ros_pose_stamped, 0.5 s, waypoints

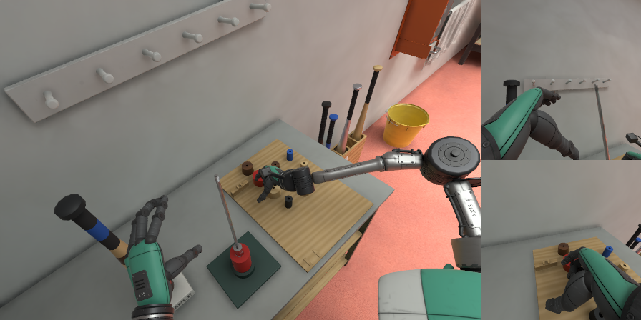R 675 -133 107, 31 46 -83, 81 -58 -2, 52, tips 15 1 125, 15 93 126, 6 44 75, -10 40 66, -21 39 60. L 541 162 412, 55 -71 -44, -66 -5 -75, 96, tips 15 12 123, 21 -106 124, 4 -106 125, -13 -107 122, -28 -104 102. Base. Camera 265 175 839, 57 -35 -75, -63 -77 -11
right_pose: {position: {x: 0.6751, y: -0.1329, z: 0.1067}, orientation: {x: -0.853, y: -0.436, z: -0.253, w: 0.138}}
right_gripper: {position: 0.0522}
right_thumb: {thumb_x: 0.0152, thumb_y: 0.0011, thumb_z: 0.1247}
right_index: {index_x: 0.0149, index_y: 0.0930, index_z: 0.1257}
right_middle: {middle_x: 0.0061, middle_y: 0.0436, middle_z: 0.0748}
right_ring: {ring_x: -0.0100, ring_y: 0.0402, ring_z: 0.0664}
right_little: {little_x: -0.0209, little_y: 0.0387, little_z: 0.0596}
left_pose: {position: {x: 0.5414, y: 0.1615, z: 0.4121}, orientation: {x: -0.493, y: 0.690, z: -0.530, w: 0.018}}
left_gripper: {position: 0.0960}
left_thumb: {thumb_x: 0.0150, thumb_y: 0.0120, thumb_z: 0.1231}
left_index: {index_x: 0.0211, index_y: -0.1057, index_z: 0.1242}
left_middle: {middle_x: 0.0040, middle_y: -0.1062, middle_z: 0.1253}
left_ring: {ring_x: -0.0126, ring_y: -0.1069, ring_z: 0.1215}
left_little: {little_x: -0.0282, little_y: -0.1044, little_z: 0.1022}
base: {forward: 0.0000, left: 0.0000, turn_left: 0.000}

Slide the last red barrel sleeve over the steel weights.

right_pose: {position: {x: 0.7482, y: -0.2034, z: 0.0770}, orientation: {x: -0.893, y: -0.347, z: -0.263, w: 0.113}}
right_gripper: {position: 0.0524}
right_thumb: {thumb_x: 0.0150, thumb_y: 0.0012, thumb_z: 0.1248}
right_index: {index_x: 0.0150, index_y: 0.0929, index_z: 0.1258}
right_middle: {middle_x: 0.0061, middle_y: 0.0436, middle_z: 0.0749}
right_ring: {ring_x: -0.0100, ring_y: 0.0403, ring_z: 0.0666}
right_little: {little_x: -0.0210, little_y: 0.0394, little_z: 0.0592}
left_pose: {position: {x: 0.5413, y: 0.1614, z: 0.4123}, orientation: {x: -0.493, y: 0.690, z: -0.530, w: 0.017}}
left_index: {index_x: 0.0211, index_y: -0.1056, index_z: 0.1242}
